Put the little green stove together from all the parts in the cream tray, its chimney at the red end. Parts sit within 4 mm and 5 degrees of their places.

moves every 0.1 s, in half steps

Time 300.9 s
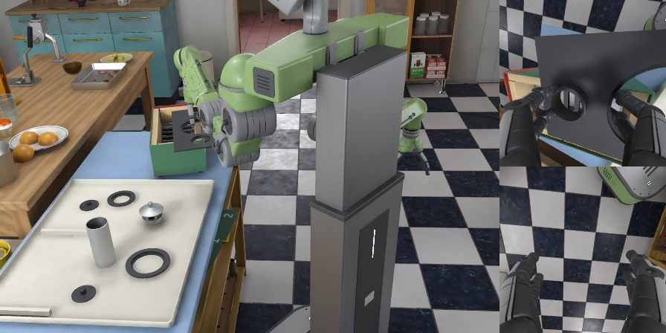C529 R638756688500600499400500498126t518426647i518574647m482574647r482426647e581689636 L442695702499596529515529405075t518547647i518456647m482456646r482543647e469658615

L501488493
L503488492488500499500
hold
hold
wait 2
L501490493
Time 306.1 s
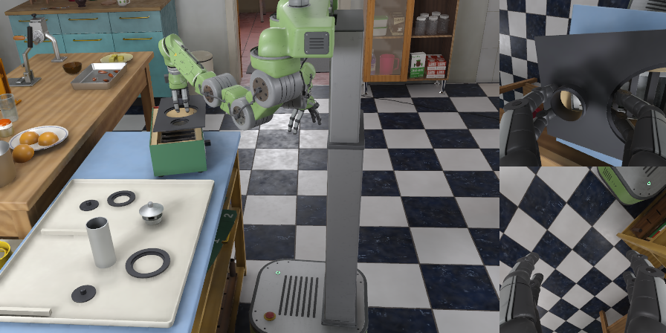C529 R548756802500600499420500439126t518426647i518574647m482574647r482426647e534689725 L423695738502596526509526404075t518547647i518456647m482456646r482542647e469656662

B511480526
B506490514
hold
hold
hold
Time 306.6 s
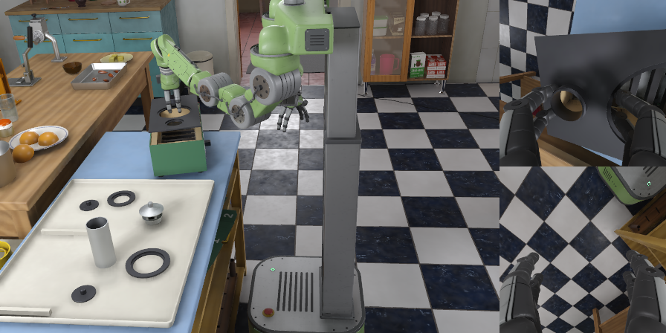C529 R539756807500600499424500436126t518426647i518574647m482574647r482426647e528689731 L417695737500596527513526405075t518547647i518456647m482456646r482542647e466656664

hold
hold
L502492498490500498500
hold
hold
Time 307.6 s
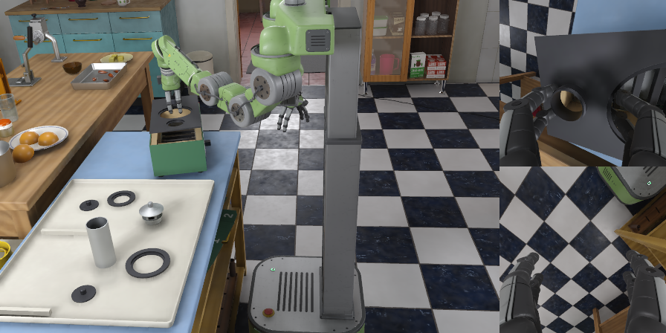C529 R539756807500600499424500436126t518426647i518574647m482574647r482426647e528689731 L417697739500596527514526405075t518547647i518456647m482456646r482542647e466656666

L505502497
hold
hold
L506490493
hold
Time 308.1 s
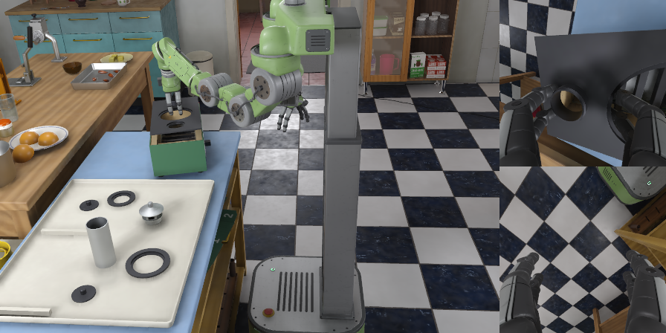C529 R539756807500600499424500436126t518426647i518574647m482574647r482426647e528689731 L417698740500596527514527405075t518547647i518456647m482456646r482542647e466657666

hold
hold
hold
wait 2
L504494499
L504502501492500498500
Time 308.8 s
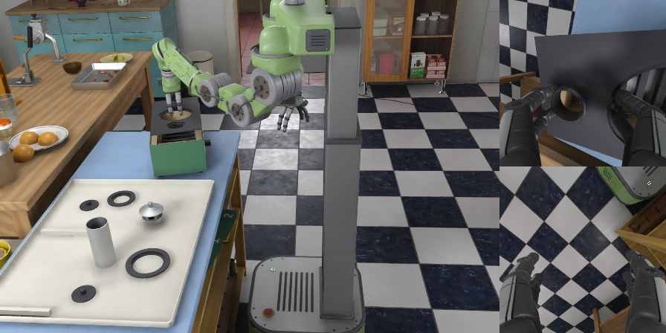C529 R539756807500600499424500436126t518426647i518574647m482574647r482426647e528689731 L417699740500596527514527405075t518547647i518456647m482456646r482542647e466657666

L503508503
L502510498492502498500
L503510497
L503510495
L503506497
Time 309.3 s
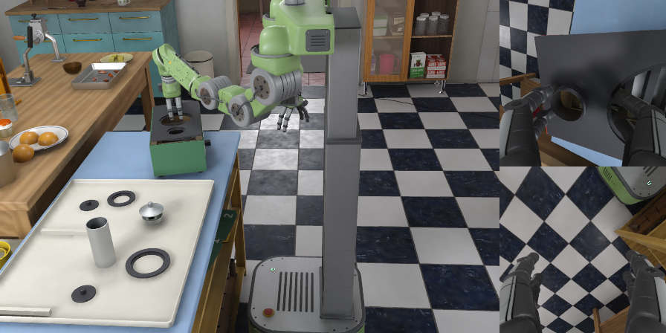C529 R539756807500600499424500436126t518426647i518574647m482574647r482426647e528689731 L417705741501596528513528405075t518547647i518456647m482456646r482542647e466659666

L500500498
L498496500490500500500
L498494500491500502500
L503494497493500505500
L506498493495500505500
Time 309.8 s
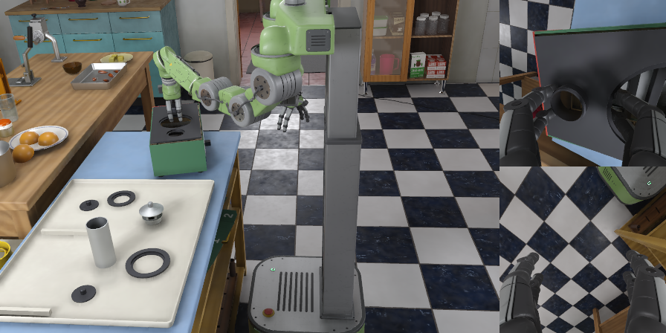C529 R539756807500600499424500436126t518426647i518574647m482574647r482426647e528689731 L416707742499596529512529405075t518547647i518456647m482456646r482543647e466660666

L504496493
L504494493494500501500
hold
hold
L503490495
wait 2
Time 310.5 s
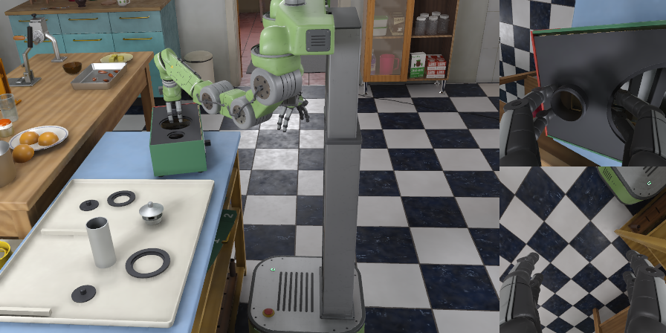C529 R539756807500600499424500436126t518426647i518574647m482574647r482426647e528689731 L416708742498595531512531406075t518547647i518456647m482456646r482542647e467663665

hold
hold
hold
L506490493
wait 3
L505500497500500500500t500488499i500521497m500520498r500480497
Lt500499500i500500501m500500501r500500501
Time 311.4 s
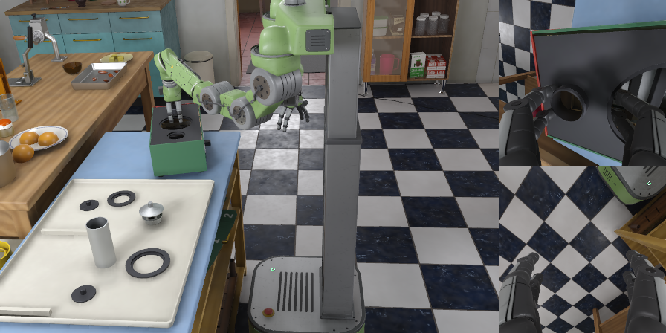C529 R539756807500600499424500436126t518426647i518574647m482574647r482426647e528689731 L416708742498594533512533406075t518547647i518456647m482456646r482542646e467664664

L505498495t500501500i500499500m500499500r500502501
L505496495494500501500t500502500i500499500m500499500r500503500
Lt500502500i500499500m500499500r500502500
Lt500503500i500498500m500498500r500502500
Lt500508500i500491500m500491500r500511500
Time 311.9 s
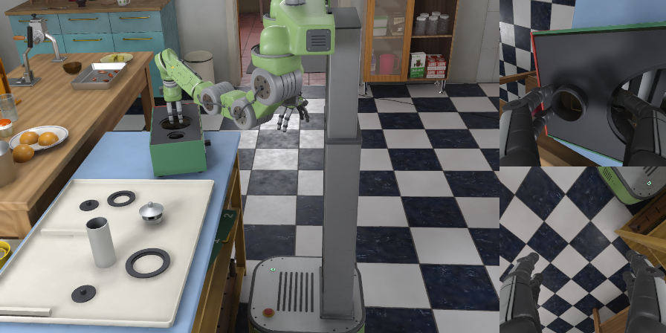C529 R539756807500600499424500436126t518426647i518574647m482574647r482426647e528689731 L416708742497595532512532406082t518551647i518453647m482452647r482546647e467664664

Lt500511500i500485499m500486499r500516499
Lt500507500i500489499r500513499
Lt500502500i500495499m500495500r500506499
Lr500500499
Li500501500m500502500r500499500
Lm500502500
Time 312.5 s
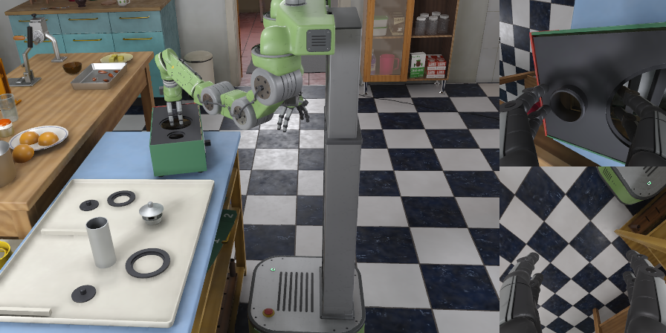C529 R539756807500600499424500436126t518426647i518574647m482574647r482426647e528689731 L416708742497595531512531406102t518559647i518441646m482441646r482559646e467664665

Lm500501500
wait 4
L502494498
L502486498
L502472498
L500456498
L501452496
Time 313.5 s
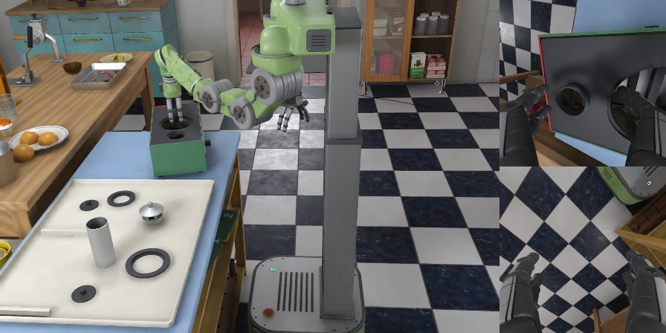C529 R539756807500600499424500436126t518426647i518574647m482574647r482426647e528689731 L416703742497595531512531406102t518559647i518441646m482441646r482559647e467661665

L501458496
L503472497
L502484498
L502492498
hold
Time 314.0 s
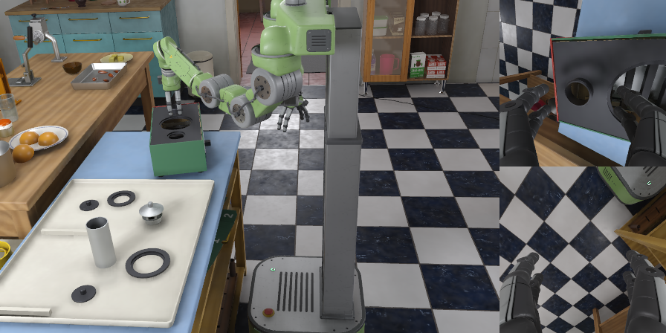C529 R539756807500600499424500436126t518426647i518574647m482574647r482426647e528689731 L416697742497595531512531406102t518559647i518441646m482441646r482559647e467658665

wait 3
L500498498
L500496498
L500496498
hold
hold
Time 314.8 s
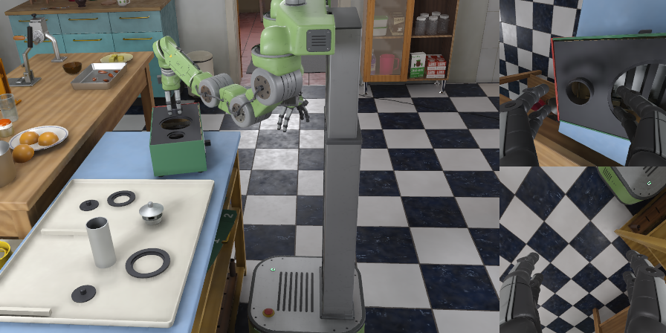C529 R539756807500600499424500436126t518426647i518574647m482574647r482426647e528689731 L416696742497595531512531406102t518559647i518441646m482441646r482559647e466657666

L501486496t500506500i500494500m500495500r500505500
L496472491t500510500i500489500m500489500r500511500
L478456471500500502500t500514500i500485500m500485500r500515500
L457454443497498503500r500511499
L435464414495498505500t500506499
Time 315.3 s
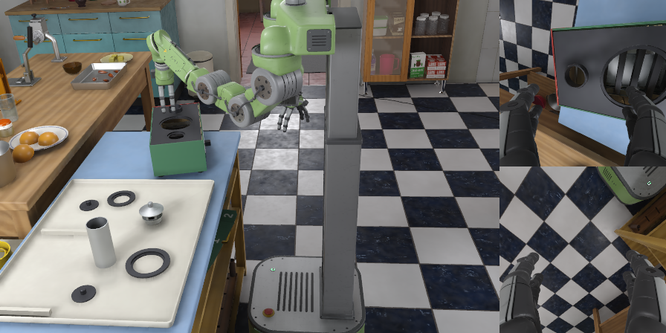C529 R539756807500600499424500436126t518426647i518574647m482574647r482426647e528689731 L410688734495595530512530405126t518574647i518425646m482425646r482574646e464653663

L423482393493498505500m500499500
R500498498 L422496380493498505500
Re500498502 L427502377493498505500e469518446
L435504375493498505500
L442504373493498505500
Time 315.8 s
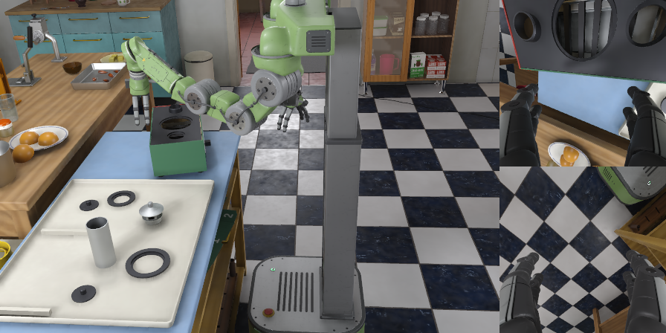C529 R539756807500600499424500436126t518426647i518574647m482574647r482426647e528689731 L390688703491597524513525404126t518575646i518425646m482425646r482575646e456656650

L448504372491498504500
L453506371491498502500
L459504370491498502500
L468506368491498502500
L474504367491498502500
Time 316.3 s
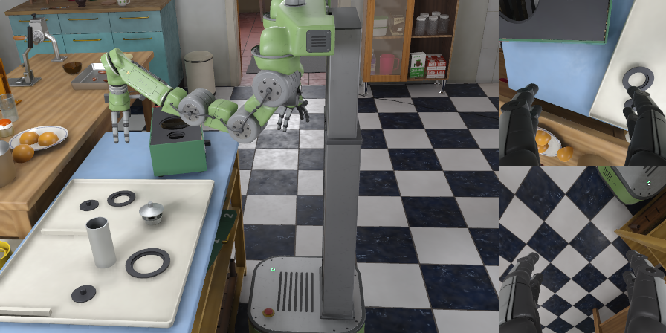C529 R539756807500600499424500436126t518426647i518574647m482574647r482426647e528689731 L379690670488598517513519403126t518575646i518425646m482425646r482575646e453658635

Re500498500 L480504369492498500500e492514445
L486504370492498500500
L490506369492498500500
L498504370492500500500e506500444
Re500506500 L504506372492500498500e512492445
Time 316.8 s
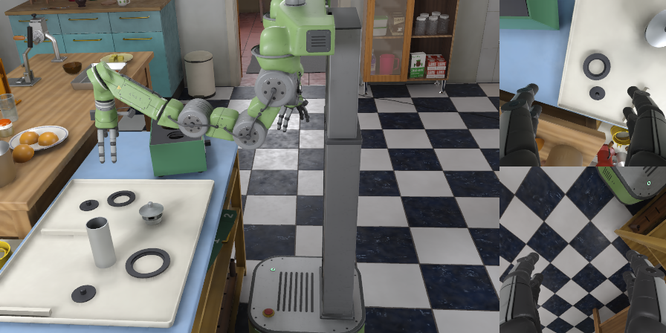C529 R539756807500600499423500436126t518426647i518574647m482574647r482426647e528688731 L376691636488599511514513402126t518575646i518425646m482425646r482575646e453661620

Re500510500 L511506374494498499500e518488447
Re500512500 L518508373495498497500e519490449
L521502376493498496500
L527506379493498496500
L532506382493498496500
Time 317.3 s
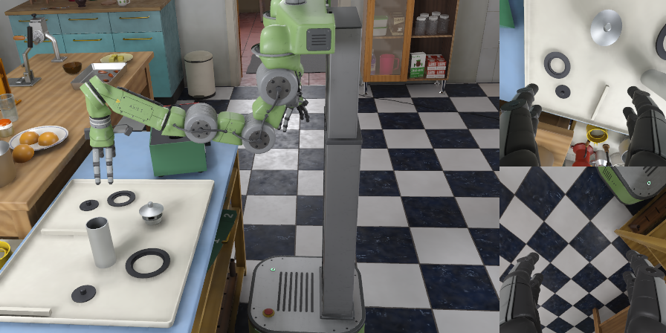C529 R539756807500600499424500436126t518426647i518574647m482574647r482426647e528690731 L381693605490599506516508402126t518575646i518425646m482425646r482575646e458659607

L537506385
L543504387495500497500
L549504390495500495500
L552506395495498495500
L555510399495498495500
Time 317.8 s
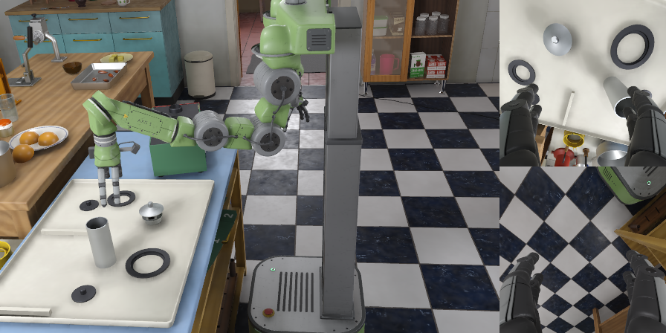C529 R539756807500600500424500436126t518426647i518574647m482574647r482426647e528690731 L392695576493600503517504402126t518575646i518425646m482425646r482575646e464661596

L557518406497498495500
L558530414497500495500
L558546425497500495500
L553558434497500495500
L547570445499498496500
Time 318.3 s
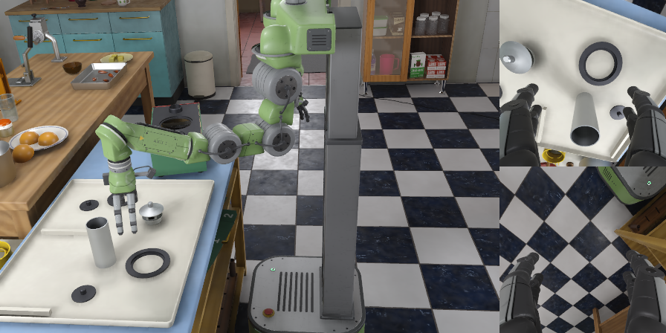C529 R539756807500600500424500436126t518426647i518574647m482574647r482426647e528690731 L406705556497600501517501402126t518575646i518425646m482425646r482575646e472668589

L540578456499498496500
L537582463
L534578467498500498500
L528566473
L522548482
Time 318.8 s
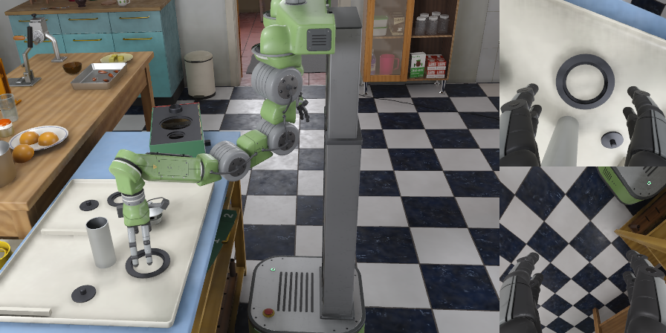C529 R539756807500600500424500436126t518426647i518574647m482574647r482426647e528690731 L415725548499600501518501402126t518575646i518425646m482425646r482575646e477681587

L514528491
L507512495
L503504497
hold
hold
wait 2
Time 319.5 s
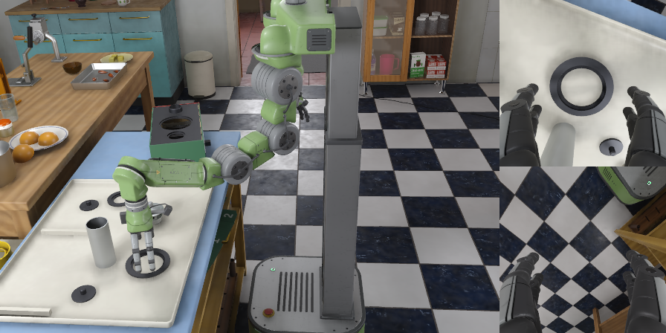C529 R539756807500600500424500436126t518426647i518574647m482574647r482426647e528690731 L416728546499600500518500402126t518575646i518425646m482425646r482575646e479684587

L502498500
L502498502
hold
L502500502
Le503470503
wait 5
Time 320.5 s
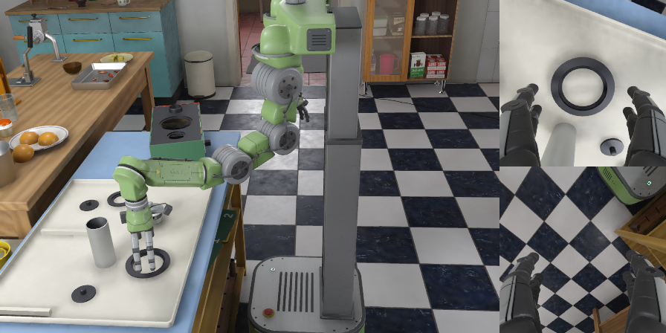C529 R539756807500600500424500436126t518426647i518574647m482574647r482426647e528690731 L416728547499600500518500402126t518575646i518425646m482425646r482575646e479684587

L502508498500500498500
L502518500
L502530500
L502536500500498500500
L502536498
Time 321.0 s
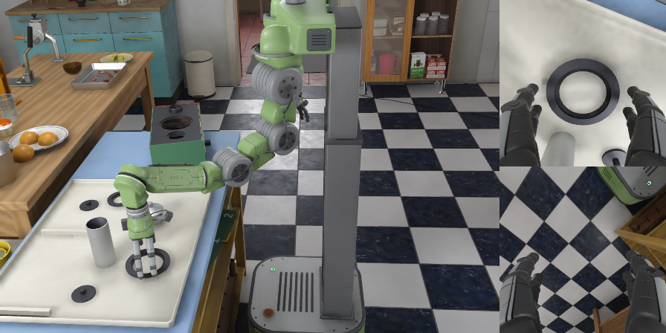C529 R539756807500600500424500436126t518426647i518574647m482574647r482426647e528690731 L416734547501600501519500402126t518575646i518425646m482425646r482575646e479687587

L502528498
L502518500
L500508500
hold
L502500500
hold
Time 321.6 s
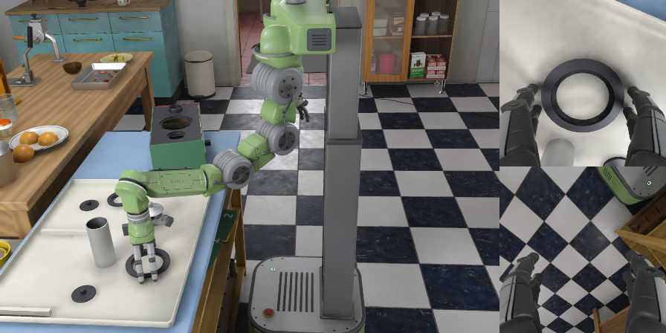C529 R539756807500600500424500436126t518426647i518574647m482574647r482426647e528690731 L416738547500600500519500402126t518575646i518425646m482425646r482575646e479689588

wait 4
L502502498m500500499
hold
hold
hold
Lt500495501i500504500m500505501r500495501
Lt500490501i500510500m500508501r500489501
Lt500488501i500512500r500493501
Lt500495500i500506500m500507500r500494500
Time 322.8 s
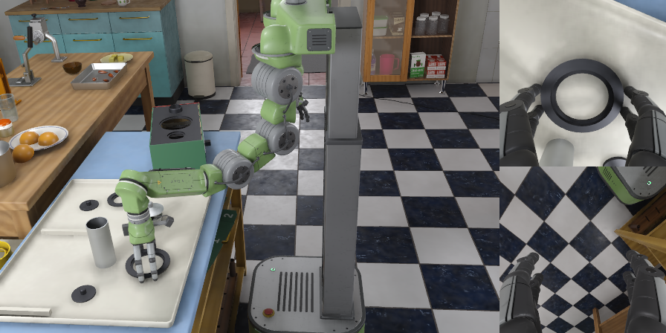C529 R539756807500600500424500436126t518426647i518574647m482574647r482426647e528690731 L416738547500600500519500402123t518570646i518431646m482430646r482569646e479689588

Lt500497500i500499500m500506500r500499500
Lt500497502i500509503m500509503r500491503
Lt500488504i500524504m500520504r500477504
Lt500479504i500537502m500533504r500464503
Lt500477504i500538502m500535503r500462503
Lt500478503
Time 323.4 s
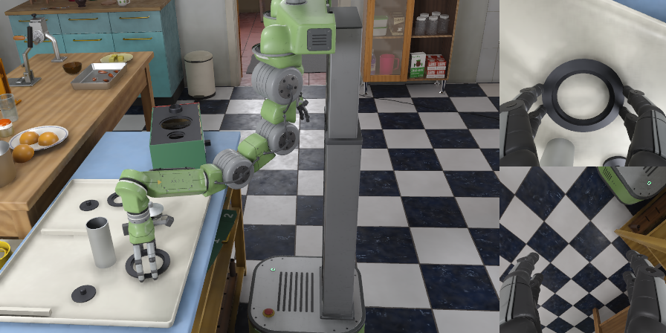C529 R539756807500600500424500436126t518426647i518574647m482574647r482426647e528690731 L416737547500600500519500402114t518566648i518435647m482436647r482566647e479689588

hold
Lr500463502
hold
L502502500
L502490500
L502474500
L500440500
L500408500
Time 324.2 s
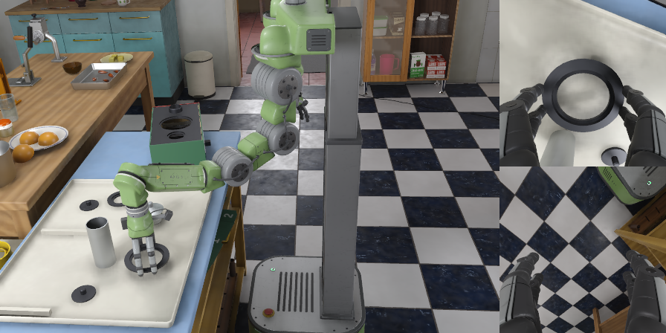C529 R539756807500600500424500436126t518426647i518574647m482574647r482426647e528690731 L416730547500600500519500402114t519566648i518435647m482436647r482566647e479686587

L495384505500502500500
L488376516500506500500
L472380533500510500500
L460394553500516500500
L447422572500522500500
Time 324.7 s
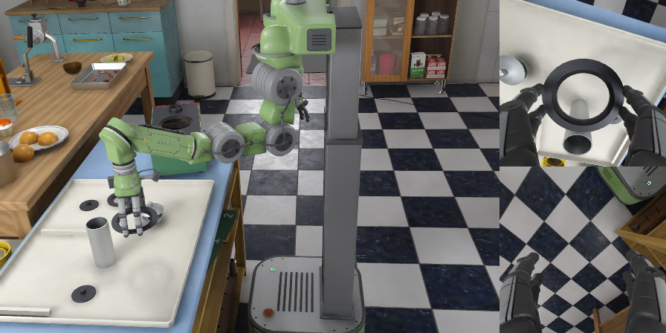C529 R539756807500600500424500436126t518426647i518574647m482574647r482426647e528690731 L411704553500600500512500401114t519566648i518435647m482436647r482566647e474667588

L442450588500524500500
L441472600500526500500
Re500502500 L444486604502528500500e473466539
L449492610502528500500e473476541
L455492613502528500500e472488543
